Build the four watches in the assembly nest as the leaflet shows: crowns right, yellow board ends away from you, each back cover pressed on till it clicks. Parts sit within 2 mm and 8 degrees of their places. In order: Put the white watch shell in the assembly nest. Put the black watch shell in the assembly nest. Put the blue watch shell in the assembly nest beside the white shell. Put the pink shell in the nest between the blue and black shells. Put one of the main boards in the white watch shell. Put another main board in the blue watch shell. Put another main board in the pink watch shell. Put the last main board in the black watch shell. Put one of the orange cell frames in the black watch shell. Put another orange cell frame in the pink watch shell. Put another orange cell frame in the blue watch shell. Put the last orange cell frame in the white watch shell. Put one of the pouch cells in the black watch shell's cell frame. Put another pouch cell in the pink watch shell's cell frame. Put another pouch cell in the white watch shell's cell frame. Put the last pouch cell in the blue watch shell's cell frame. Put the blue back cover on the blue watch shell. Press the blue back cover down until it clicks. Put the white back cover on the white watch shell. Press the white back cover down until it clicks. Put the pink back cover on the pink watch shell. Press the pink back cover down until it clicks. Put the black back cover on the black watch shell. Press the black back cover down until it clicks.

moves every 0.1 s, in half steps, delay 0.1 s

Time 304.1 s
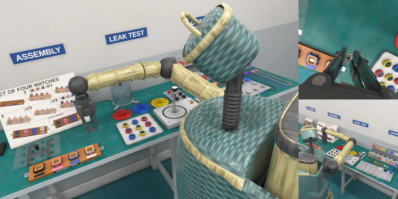C529 R407652460501600500583499556020e504607522

R502498501 B500500534
B500500523
R503500503 B500500511
R503500503
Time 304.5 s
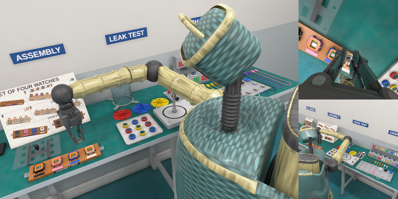C529 R399652446501600501577499563020e493607518

hold
hold
hold
R485500489500504500500
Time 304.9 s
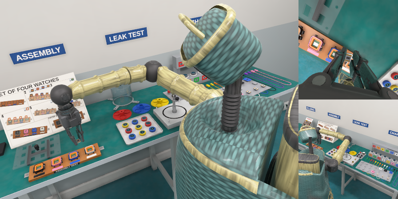C529 R399652446501600500577499563020e493607518

R467500476498508499500
R444502459498512499500
R428504450498514499500
R422508445498516499500
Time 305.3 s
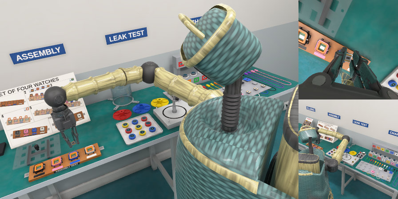C529 R390652440502600499581499558020e483606509

R420512444498518499500e436512432
R421516447497518501500
R421520447497516501500
R427522448500516500500
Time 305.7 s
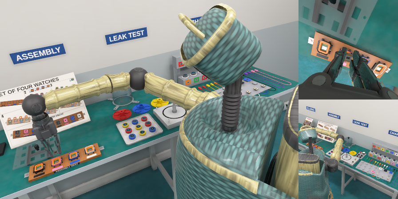C529 R373655429503600497588499547020e470608493

R438524453500514500500
R456518467499510502500
R474512484499506502500
R490504493
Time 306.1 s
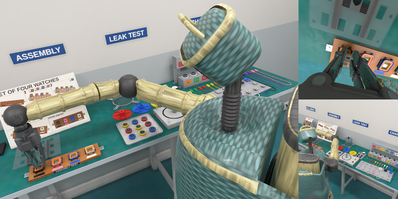C529 R361659421503600496592498539020e462610482

hold
hold
hold
R500504500
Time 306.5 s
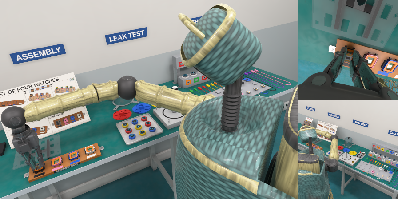C529 R360659420503600496592499538020e462610482

R498506499
R499506502
hold
R500502500
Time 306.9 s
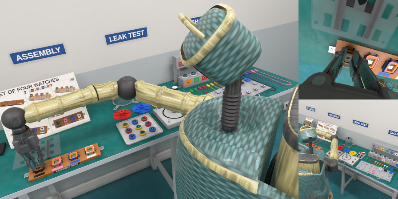C529 R360660420503600496592499538020e462611482

hold
hold
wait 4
R501500498
R500500496
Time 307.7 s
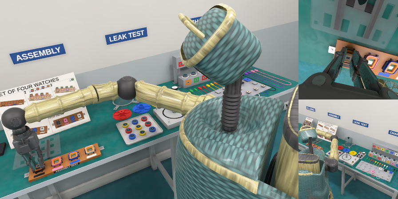C529 R360661420503600496592499538020e462611482

hold
hold
R500498500
R500498500500500500510
R500500500500500500506
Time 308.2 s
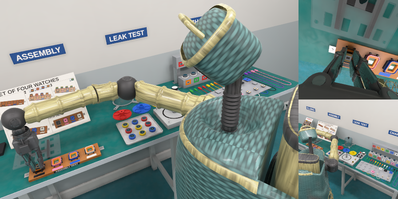C529 R360661419503600496592499538020e462611482

R500500500
hold
hold
hold
hold
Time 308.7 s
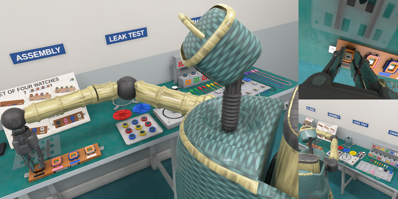C529 R360661419503600496592499538026e462611482

hold
R502500501
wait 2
R499500497
R500500500
hold
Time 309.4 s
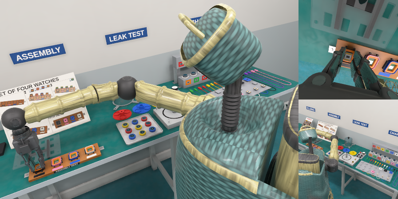C529 R360661419503600496592499539026e462611482

hold
hold
R500488500
R499480497500496500500
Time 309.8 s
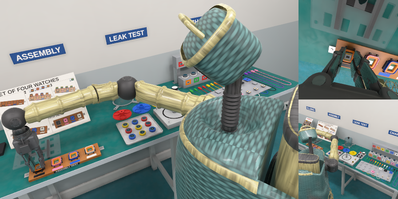C529 R360661420503600496592499538026e462610482

R499484497499482502500
R500496500499464502512
R501502503501440503500
R501502498500418504500
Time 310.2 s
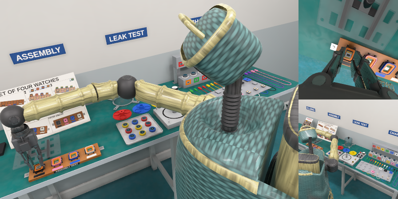C529 R360658420503600496583500556032e462610482

R500502496502410505500
R501502498503408503500e498512499
R501502498503406503500
R500502500501408503500
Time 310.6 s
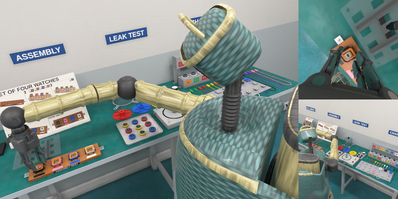C529 R360659419501600498530501596038e462612482

R501502503502416501500
R501504503504426502500
R499504497504446502500
R499502497502468501500
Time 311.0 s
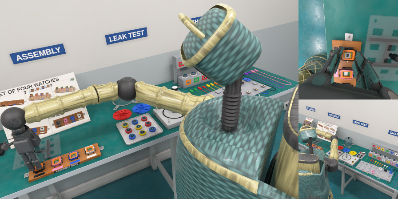C529 R360659420500600500471500596038e462612482

R501504498500486500500
R501508503
R500508500
R501504498500500500488
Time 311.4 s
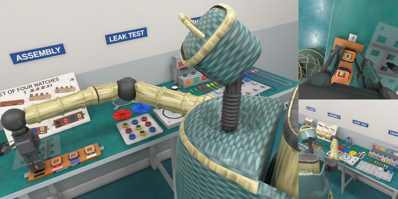C529 R360661420500600500461500592038e462612482

hold
hold
hold
R500500500500500500505
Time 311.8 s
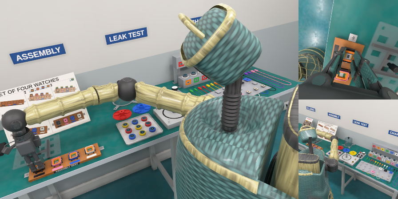C529 R360661419500600500461499592026e462613482

hold
hold
hold
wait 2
R506488505500502500500
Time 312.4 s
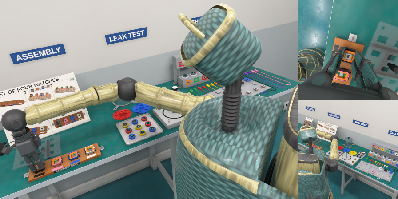C529 R360661419500600500461500592031e462613482

R514478513500506500500
R530478526500512500500
R547484541500518500503
R567476561500526500500e553494576
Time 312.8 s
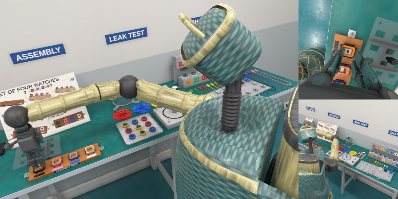C529 R366657425500600501469499595033e467610490

R583466574500532500500e569492590
R592474583498536499500
R595488586499538497500
R596500589499538497500
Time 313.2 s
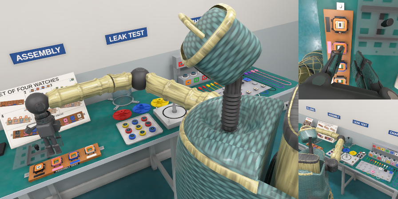C529 R383652439499600501491499600034e483609509

R597500587499538497500e596504584
R599498588499538497500e602508581
R598500590499538497500e603502572
R596498589501538498500e608504568
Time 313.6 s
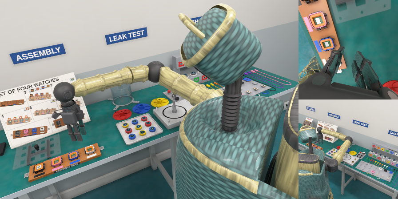C529 R404652458499600500520500598034e505609527

R597496587501538498500
R598496585499538497500
R597496587499538497500
R596496589501538498500e615504541
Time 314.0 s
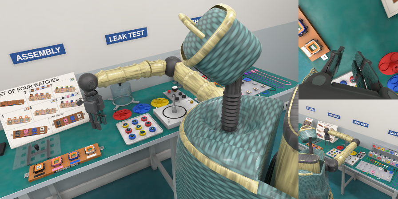C529 R425652477500600500546500589034e530609539

R597496587501538498500e620508536
R597498587499538497500e622508531
R597498587499538497500e621506523
R594500584501536498500e617512517
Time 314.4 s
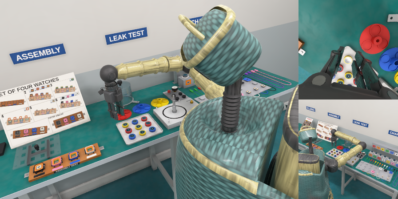C529 R446651496500600500569500572034e557611546

R586502578501534498500
R576502569501530498500
R564502557501526498500
R543500537501518498500
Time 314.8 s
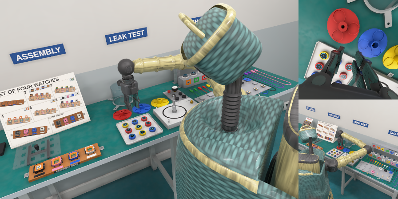C529 R465652511501600500585499553034e579613547

R523500521500510500500
R509500509
hold
hold
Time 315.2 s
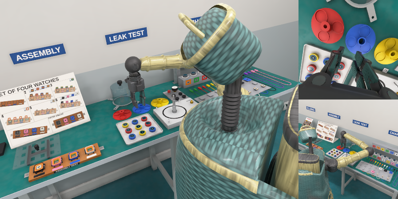C529 R469652516500600500588500547034e583613547

hold
hold
hold
B500500495
B500500485
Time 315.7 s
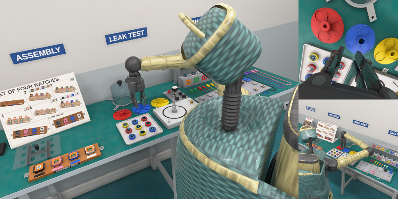C529 R469652516501600500588499547034e584613547

B500500472
R502498501 B500500461
R502498501 B500500452
R502500501 B500500443
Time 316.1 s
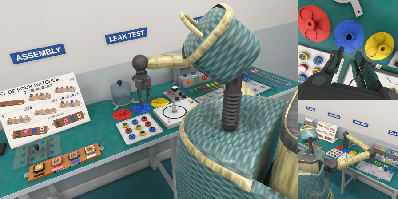C529 R484652523501600500592499539034e604613542

R503500499 B500500435
B500500429
B500500425
B500500423
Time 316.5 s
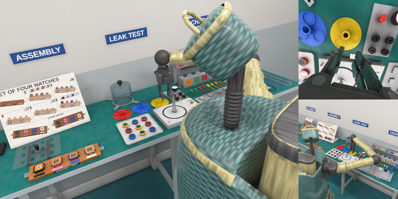C529 R518652534501600500598499520034e641613528

B500500421
B500500423
R500498500 B500500425
B500500430
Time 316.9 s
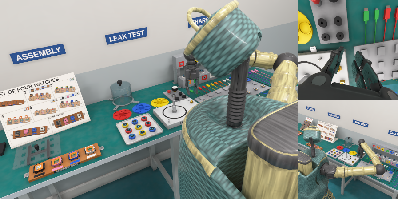C529 R559652538501600500600499497034e677613504

B500500435
R496500498 B500500443
B500500452
B500500463
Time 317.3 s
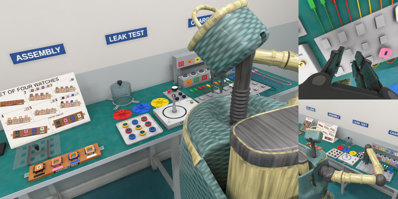C529 R592652534500600500598500478034e700613480

R497500501 B500500473
B500500484
R495500502
hold
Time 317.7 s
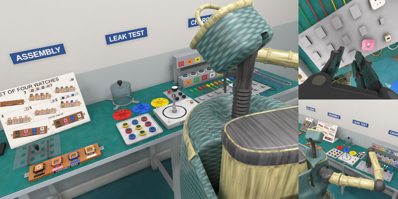C529 R604652531500600500596500471034e706613473

hold
hold
R516498507500506500500
R537498516500514500500
